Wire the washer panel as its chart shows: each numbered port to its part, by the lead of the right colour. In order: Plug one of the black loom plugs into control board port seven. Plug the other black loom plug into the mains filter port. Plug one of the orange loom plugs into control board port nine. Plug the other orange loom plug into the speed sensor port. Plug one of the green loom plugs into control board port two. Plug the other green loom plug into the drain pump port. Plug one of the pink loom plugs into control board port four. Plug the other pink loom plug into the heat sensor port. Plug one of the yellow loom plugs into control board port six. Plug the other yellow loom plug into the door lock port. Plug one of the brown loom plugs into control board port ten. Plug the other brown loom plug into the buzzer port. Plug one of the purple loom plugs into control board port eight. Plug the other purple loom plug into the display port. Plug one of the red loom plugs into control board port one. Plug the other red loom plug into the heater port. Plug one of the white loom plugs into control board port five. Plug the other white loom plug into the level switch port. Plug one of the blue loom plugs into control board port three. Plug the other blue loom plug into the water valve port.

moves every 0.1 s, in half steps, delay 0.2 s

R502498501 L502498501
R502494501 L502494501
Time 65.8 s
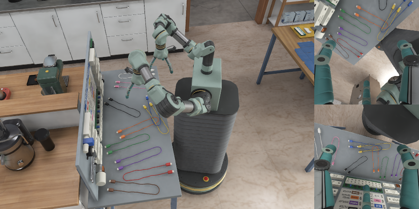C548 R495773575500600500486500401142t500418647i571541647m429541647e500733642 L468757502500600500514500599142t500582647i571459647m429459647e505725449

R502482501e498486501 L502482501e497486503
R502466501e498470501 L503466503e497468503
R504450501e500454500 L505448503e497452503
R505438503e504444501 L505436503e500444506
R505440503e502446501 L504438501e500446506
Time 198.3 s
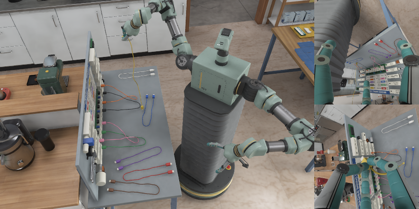C548 R441723593451575545556566450005t500498640i514502646m486504646e503694627 L571804429459585533479527406142t500582647i571459647m429459647e665752420

R482488606508538506500
R482488606510542505500
R481488604510542505500
R481488602510542505500e493500496
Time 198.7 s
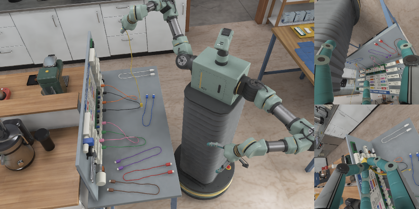C548 R437721611460572557542570442005t500498640i514502646m486504646e506695630 L571804429459585533479527406142t500582647i571459647m429459647e665752420

R482492599510542505500e484502494
R481496596512544505500e476502490
R481500589512544505500
R481506583513542502500
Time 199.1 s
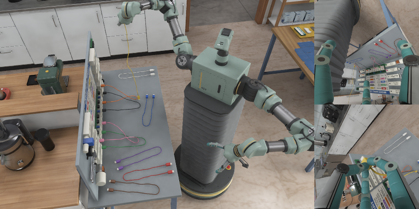C548 R434720629475567570523574437005t500498640i514502646m486504646e504696629 L571804429459585534479527406142t500582647i571459647m429459647e665752420

R482518570511538503500
R481530556511532501500
R481542539509528502500
R483550526509524502500
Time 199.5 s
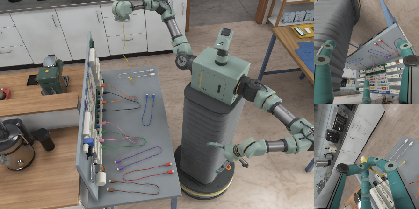C548 R431722644493561579506579439005t500498640i514502646m486504646e497696626 L571804429459585533479527406142t500582647i571459647m429459647e665752420

R483556513509520502500e457516488
R487558504508516500500e459518487
R488560495506512500500
R490564488506506500500
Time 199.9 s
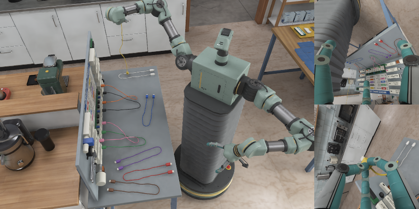C548 R427731648505557582497582443005t500498640i514502646m486504646e490699624 L571804429459585533479527406142t500582647i571459647m429459647e665751420

R490574474504498501500
R490584461502488499500i470493481e471528502
R490596447500482500500e468536505
R492598438500478500500e465536502
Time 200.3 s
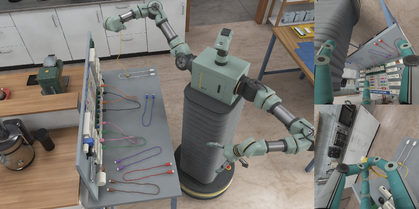C548 R425744645507554584496584446005t500498640i514502646m486504646e485702623 L571804429459585533479527406142t500582647i571459647m429459647e665752420

R495586441500480500500e468530497
R498568446500480500500e474524495
R499554454500482500500e479524498
R499550456500480500500e479526498
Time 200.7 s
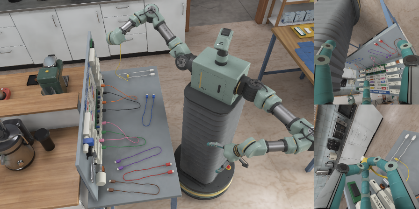C548 R423760635497553585503585447005t500498640i514502646m486504646e479708623 L571804429459585533479527406142t500582647i571459647m429459647e665752420

R500548458498480501500e479528500
R502548458498476501500e482526501
R500546458498476501500e480530504
R500546458500474500500e480532504
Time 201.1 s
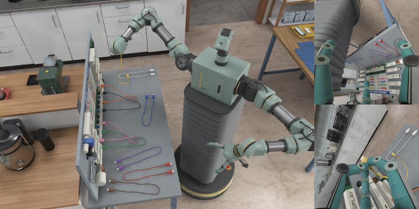C548 R422770627486553584509585448005t500498640i514502646m486504646e476713624 L571804429459585533479527406142t500582647i571459647m429459647e665752420

R499546456498476501500e477536501
R499546456498474501500
R499546456498474501500
R499546456500474500500
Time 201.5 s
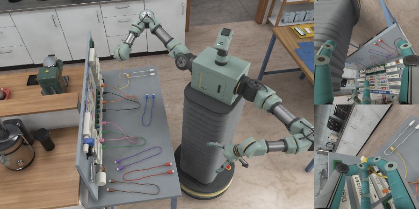C548 R421779619473554580517584449005t500498640i514502646m486504646e473718624 L571804429459585533479527406142t500582647i571459647m429459647e665752420

R499546456499476498500
R499546454498476499500
R497546455498474499500
R499546454498474501500
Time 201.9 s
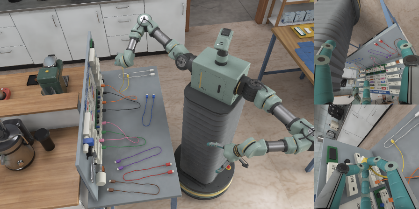C548 R420788610461554575525584452005t500498640i514502646m486504646e469725623 L571804429459585533479527406142t500582647i571459647m429459647e665752420

R497546457498474501500e477550492
R499544454498474501500e477552492
R497544455498474499500
R497544455498474499500
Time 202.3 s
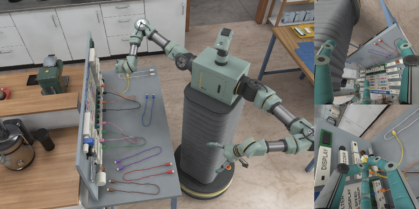C548 R419797602450555567533584456005t500498640i514502646m486504646e465733622 L571804429459585533479527406142t500582647i571459647m429459647e665752420

R497546455498476499500
R497544455499474498500
R497544455499474498500
R495542456499474498500
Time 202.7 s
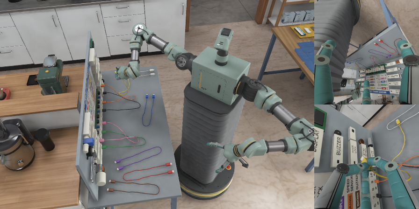C548 R418805593441556558540583461005t500498640i514502646m486504646e461740620 L571804429459585533479527406142t500582647i571459647m429459647e665751420

R495542456498476499500
R494540458498476499500
R494540458498474499500
R494538460498476501500t500505497
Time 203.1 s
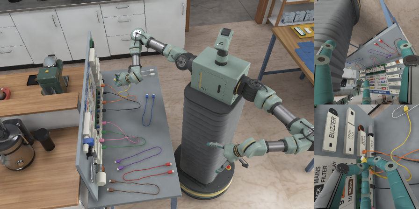C548 R416813584433557547547582467005t500498640i514502646m486504646e459747618 L571804429459585533479527406142t500582647i571459647m429459647e665751420

R498526471498482501500
hold
hold
hold
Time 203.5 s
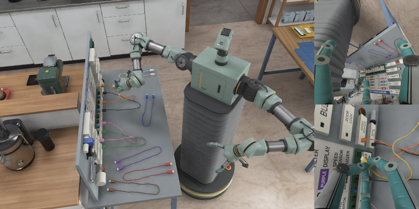C548 R415820577427557538551582473005t500498640i514502646m486504646e457751617 L571804429459585533479527406142t500582647i571459647m429459647e665751420

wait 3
R502496501
hold
hold
R498512488500492500500
R496526472499482498500
